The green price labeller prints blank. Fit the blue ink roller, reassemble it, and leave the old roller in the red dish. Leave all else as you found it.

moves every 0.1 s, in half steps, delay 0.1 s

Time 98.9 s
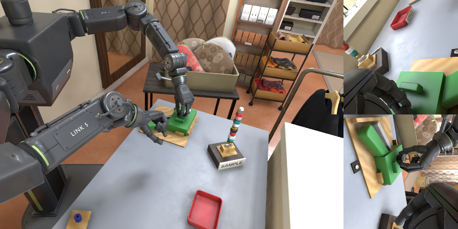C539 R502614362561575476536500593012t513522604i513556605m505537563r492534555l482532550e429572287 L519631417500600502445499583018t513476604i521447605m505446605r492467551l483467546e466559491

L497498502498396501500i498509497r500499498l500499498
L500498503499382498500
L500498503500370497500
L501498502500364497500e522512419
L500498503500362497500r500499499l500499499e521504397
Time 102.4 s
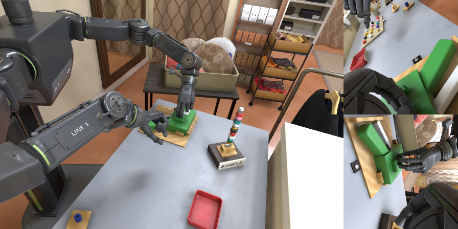C539 R502614362561575476536500593012t513522604i513556605m505537563r492534555l482532550e429572287 L520631417500600501523500597030t512482604i520440605m506439605r491466555l481466549e469576485

L496498501
L497498502
hold
hold
Lt500499500i500501500
Lt500495500i500505500m500504500
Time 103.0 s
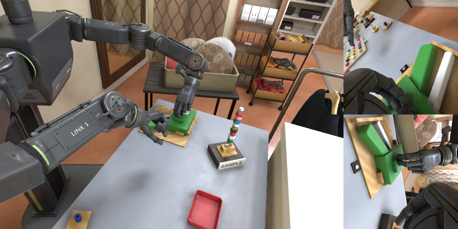C539 R502614362561575476536500593012t513522604i513556605m505537563r492534555l482532550e429571287 L519631417500600500543500590030t512482604i520440605m506439605r491466555l482467550e471579478

L498500501500498500500
L497498502500494500500t500495500i500505500m500504500
L497498502500488500500t500496500i500505500m500504500
L497498502500480500500t500501500i499501500m500504501
L498498501500460500500t501497499i499502499m500501500e493490538
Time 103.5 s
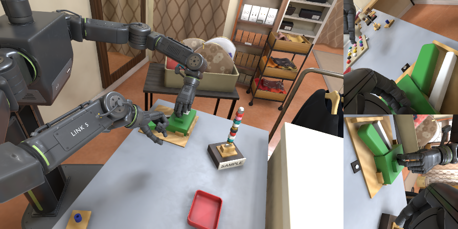C539 R502614362561576476536500593012t513522604i513556605m505537563r492534555l482532550e429571287 L519631417500600500539500592021t512478605i521445606m506444605r491466555l482467550e470578479

L498500504500436500500t501489497i499505498m499503498r500500499l500500499
L498500504500406500500t502481494i499509497m499506496r500500498l500500498e480464577
L498498504499386498500t502480494i498510497m499508496l501500498
L497498502499380498500t502482494i498511497m500509497r500500498l501499498
L496496501497384500500r500500498l501499498e487384510
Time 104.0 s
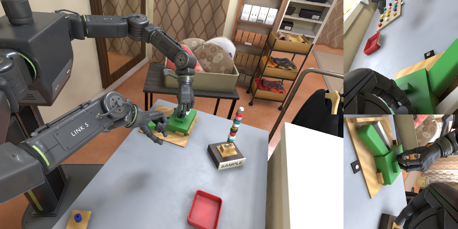C539 R502614362561575476536500593012t513522604i513556605m505537563r492534555l482532550e429572287 L519631417500600502492498600018t512475604i521445605m505445604r491466554l482467548e468573490

L496496501496392501500r500500498
L494498502496400501500m500508497r500500498l500500498e496398461
L495498504498406501500e499446468
L497498502498400501500t504483495r500500498l500500498
L500498503499386498500
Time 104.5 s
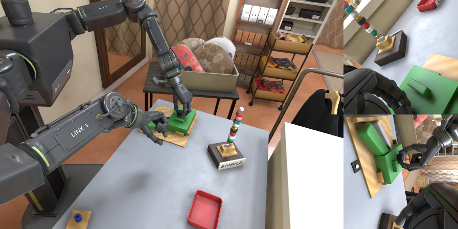C539 R502614362561576476536500593012t513522604i513556605m505537563r492534555l482532550e429572287 L519631417499600501421499561017t511475604i521446605m505445605r492466551l482467545e466552489

L500498503500372497500r500499498
L500498500500364497500
L501498502500362497500
L500500503502362499500e515504386
L498498504502370499500t503481494r500499499l500499499e506492378
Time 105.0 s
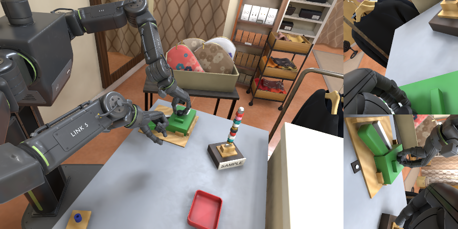C539 R502614362561575476536500593012t513522604i513556605m505537563r492534555l482532550e429572287 L519631417500600499403500474018t512476604i521446605m505446604r492465549l482466544e469554477

L497498502503382500500e499490381
L497498502502410499500e494492405
L497498502500444500500
hold
L498498504
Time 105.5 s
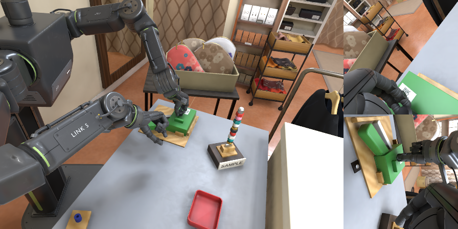C539 R502614362561576476536500593012t513522604i513556605m505537563r492534555l482532550e429572287 L519631417501600500440500420018t512476604i521447605m505446604r492464548l482465543e469552457

hold
hold
L498500504500508500500t501490498i499505499m500503499
L497500502500520500500t500499500i500500501m500501500
L497498502500550500500t500501500i500499500m500499500e503496540
L498500501500578503500t500501500i500498500m500498500
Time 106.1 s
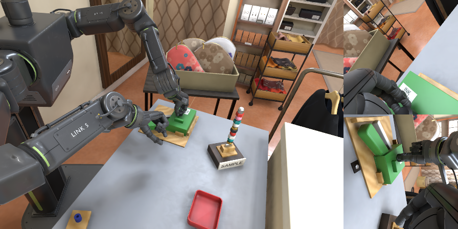C539 R502614362561575476536500593012t513522604i513556605m505537563r492534555l482532550e429572287 L519631417501600500439501421019t512478605i521446606m505446605r492464548l482465543e469552456

L498500501500606503500t499501499i500498499m500497499
L496500501498622501500t499502500i500497500m500497500e500522620
L496498501497632500500t499503499i500495499m500496500r500500501l500500502e496546638
L497498502497634500500i499496500m500497501r500503503l500501503
L498496504499634498500t500501500i499497500r500502505l501502503
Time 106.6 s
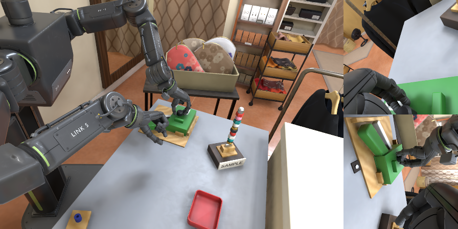C539 R502614362561575476536500593012t513522604i513556605m505537563r492534555l482532550e429572287 L519631417499600500402499480027t512481605i521442605m505442604r492464548l482465543e469553475

L497496502499634498500r500500504l500501504
L496496501497626500500m500499500r500500503
L500496500496618498500l500500503
L504494502495610496500r500500502e497550530
L506494501493608498500r500500502
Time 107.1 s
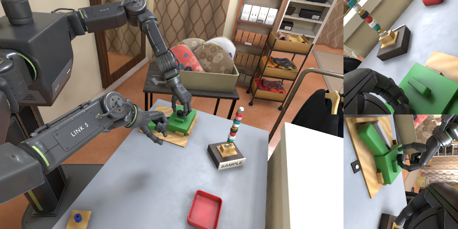C539 R502614362561575476536500593012t513522604i513556605m505537563r492534555l482532550e429572287 L518631417498600503425497566030t512482605i520440605m505439605r492466553l482467549e466558491

L503496500494608499500
L500498500494616499500e516592471
L498498501496624498500
L497498500496620498500
L496498498497604500500
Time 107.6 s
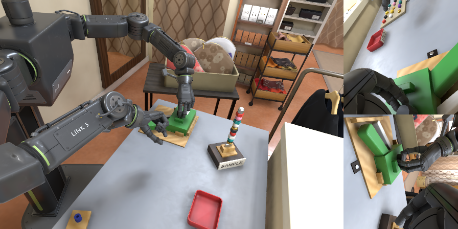C539 R502614362561576476536500593012t513522604i513556605m505537563r492534555l482532550e429572287 L519631417500600502496498600030t512482605i520439605m505439605r492466555l482467550e468574490

L494498499497570500500
hold
L497498502500514500500
hold
hold
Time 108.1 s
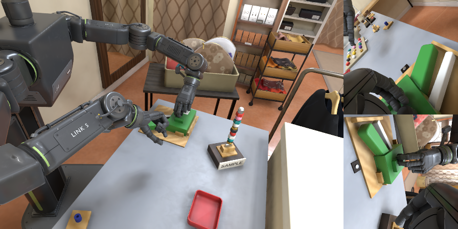C539 R502614362561576476536500593012t513522604i513556605m505537563r492534555l482532550e429572287 L519631417500600499542501591030t512482605i520439605m505439605r492466555l482467550e471579478

hold
hold
Lt501494500i500505500m500505500
hold
L497500502500496500500t500494500i500505500m500505500
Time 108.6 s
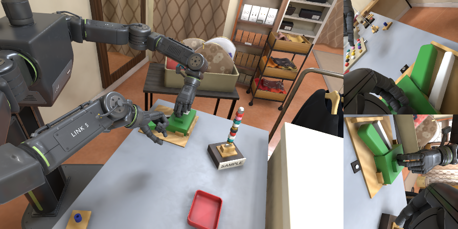C539 R502614362561576476536500593012t513522604i513556605m505537563r492534555l482532550e429572287 L519631417500600500543500590025t512480605i520442605m505442605r492466555l482467550e471579477

L497500502500494500500t500495500i500505500m500505500
L497500502500488500500t500501500i500501500m500505500e497492512
L497498502500480500500t500496499i500502499m500501499
L498498501500460500500t501488496i499505498m500503498r500500499l500500499
L500498503500436500500t502480494i499509498m500506497r500500497l501500498
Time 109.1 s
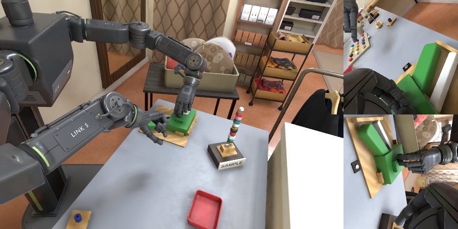C539 R502614362561576476536500593012t513522604i513556605m505537563r492534555l482532550e429572287 L519631417500600500537500593020t512478605i520445605m505446606r492466555l482467550e470578480

L497498502500408500500t503482494m500507497
Re501500502 L497498502499386498500l501500498e477444572
L496498501499380498500t504483495i498510497m500508497r500500498l500500498
L494498499497384500500t504482494r500500498e487380510
L494498499496392501500r500500498l500500498
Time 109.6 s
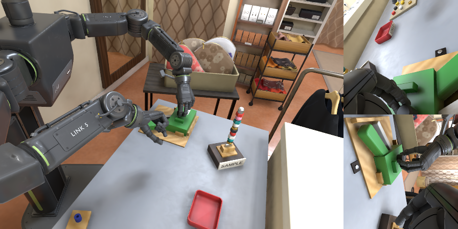C539 R502614362561575476536500593012t513522604i513556605m505537563r492534555l482532550e429572287 L519631417500600502466498594017t512475604i521445606m506446605r492467552l482467547e467570493

L493498500497400502500r500500498e496396458
L494498502498406501500r500500498l500499498e499446466
L496498501500400500500
L498498501500386497500
L501498502500372497500i498510497m499508497r499499499l500499499
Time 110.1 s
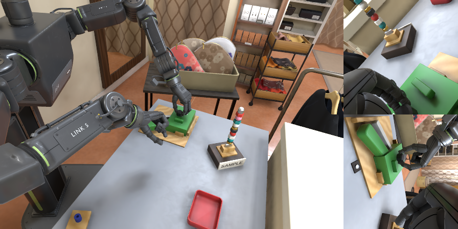C539 R502614362561576476536500593012t513522604i513556605m505537563r492534555l482532550e429572287 L519631417498600500412498548017t512475604i521445605m506446605r492467549l482466544e466552488

L502498499500366497500
L503498500502362499500
L500500500502362499500e517506385
L498498501503368500500r500499499e508496374
L497498502503382500500e499488378
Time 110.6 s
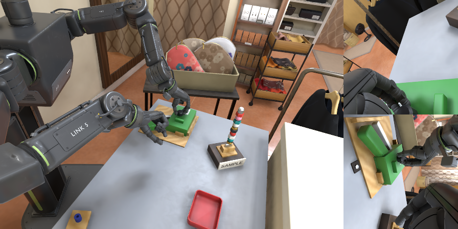C539 R502614362561575476536500593012t513522604i513556605m505537563r492534555l482532550e429572287 L519631417500600499410499456017t512476604i520446605m505447604r491466548l482465543e470554473

L498498501503410500500e493490400
L498498501503446500500
L498498501502474499500
Lt505480493m500506498r500499499
hold
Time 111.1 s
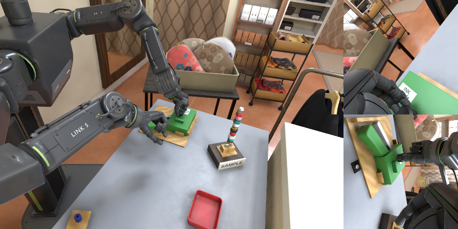C539 R502614362561575476536500593012t513522604i513556605m505537563r492534555l482532550e429572287 L519631417500600500441500419017t512476604i520446605m505447604r491465547l482465543e469552456

hold
L497498502501508502500t504485495i499507498m500505498
L497498502501520502500t501495499i500502499m500502499e504506519
L497498502500548503500t500501500i500499500m500499500
L498498501498578501500t499501500i500499500m500498500
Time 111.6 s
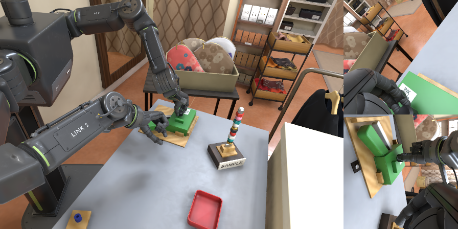C539 R502614362561576476536500593012t513522604i513556605m505537563r492534555l482532550e429572287 L519631417501600500437501423019t513477605i520445605m505447605r492464547l482465543e469552456

L497500502498604501500t499502500i500498500m500498500e499492588
L496500501500622500500t499502500i500498500m500497500e500524620
L496498501500630500500t500504500i500495500m500495500r500501501l500500501e496548635
L498498501499632498500m500495500l500501503
L500496503499634498500i500498500r500501505
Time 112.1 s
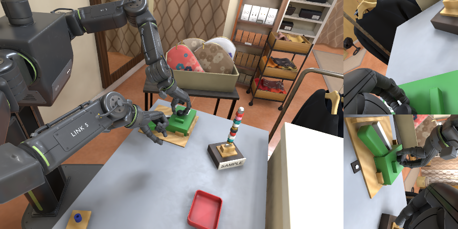C539 R502614362561576476536500593012t513522604i513556605m505537563r492534555l482532550e429572287 L519631417499600501401499490028t512481605i520441605m505442605r492465547l482465544e469553475

L498496504497632500500r500501504l501501504
L497498502497626500500t501500500l501501503e484506552
L500496503496616498500r500500504l501501503
L504494502495610496500t500499500r500500504
L506496501495606496500r500500502e504584519
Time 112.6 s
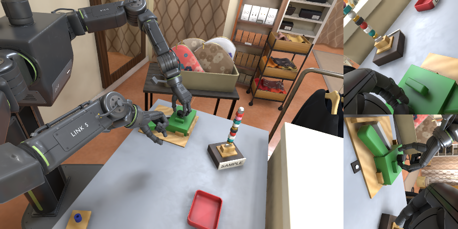C539 R502614362561576476536500593012t513522604i513556605m505537563r492534555l482532550e429572287 L518631417499600502425497567031t513482605i520439605m505439605r492466552l482467548e466557491

L504498502496608498500r500500501l500500501
L501498502497616500500
L498498501497624500500r500500501e524574435
L496498501496620501500
L494498499496604501500
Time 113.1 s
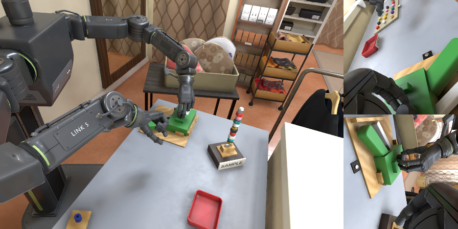C539 R502614362561575476536500593012t513522604i513556605m505537563r492534555l482532550e429572287 L520631417500600502505498600030t513482605i520440605m505439605r492466555l482467550e468574490

L494498499497570500500
hold
hold
L497498502500504500500
hold
